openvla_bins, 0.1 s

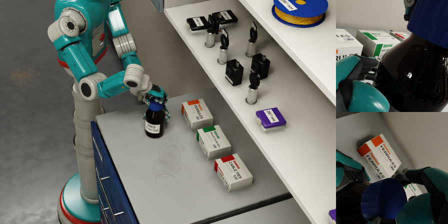R -40 -29 1859, -3 75 66, 94 -21 27, 39, tips 9 7 82, 16 55 83, 5 56 83, -7 28 37, -14 27 34. L -38 26 1913, -10 84 -54, -100 -8 6, 63, tips 13 12 80, 15 -61 83, 4 -61 84, -7 -61 81, -17 -56 72. Camera 1362, 2 -74 -67

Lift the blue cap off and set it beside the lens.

128 128 128 129 97 100 96 129 128 127 128 128 128 128 128 128 128 128 128 128 128 128 128 128 128 128 128 128 192 128 128 128 128 128 128 128 128 128 128 128 128 128 128 128
